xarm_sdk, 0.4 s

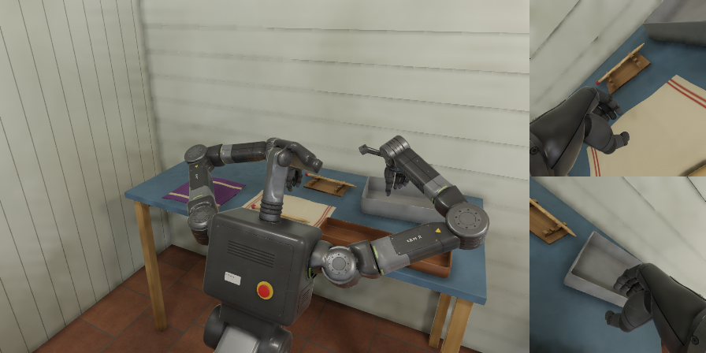R 541 -263 992, 7 0 -100, 100 -5 7, 41, tips 15 19 124, 21 75 125, 4 75 125, -12 76 122, -27 78 109. L 528 104 923, 6 -1 -100, -99 13 -6, 32, tips 15 -23 124, 21 -70 125, 4 -70 125, -13 -71 121, -28 -72 109. Base. Camera -684 -409 1570, 80 43 -42, 47 -88 0
right.set_servo_cartesian([540.6, -263.0, 991.8, 176.0, -0.3, 86.9])
right.set_gripper_position(367)
right.move_thumb(15.1, 18.9, 124.1)
right.move_index(21.0, 75.2, 125.4)
right.move_middle(4.1, 75.5, 125.1)
right.move_ring(-12.4, 76.0, 121.8)
right.move_little(-27.4, 78.4, 109.1)
left.set_servo_cartesian([528.4, 103.9, 922.7, -176.4, 0.1, -97.2])
left.set_gripper_position(283)
left.move_thumb(15.0, -23.3, 124.1)
left.move_index(21.1, -70.3, 125.2)
left.move_middle(3.7, -70.1, 125.3)
left.move_ring(-12.6, -71.0, 121.4)
left.move_little(-28.0, -72.4, 109.1)
base.move(0.0, 0.0, 0.0)

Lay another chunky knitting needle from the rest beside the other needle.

right.set_servo_cartesian([540.4, -263.1, 991.9, 176.0, -0.4, 86.9])
right.set_gripper_position(370)
right.move_thumb(15.2, 18.8, 124.2)
right.move_index(20.9, 75.5, 125.4)
right.move_middle(4.1, 75.0, 125.0)
right.move_ring(-12.4, 75.8, 121.7)
right.move_little(-27.4, 78.2, 109.1)
left.set_servo_cartesian([625.0, 78.9, 921.9, -172.5, 0.0, -98.3])
left.set_gripper_position(279)
left.move_thumb(15.3, -23.5, 123.8)
left.move_index(21.0, -70.4, 125.2)
left.move_middle(3.7, -70.3, 125.0)
left.move_ring(-12.5, -71.3, 121.4)
left.move_little(-27.9, -72.5, 109.1)
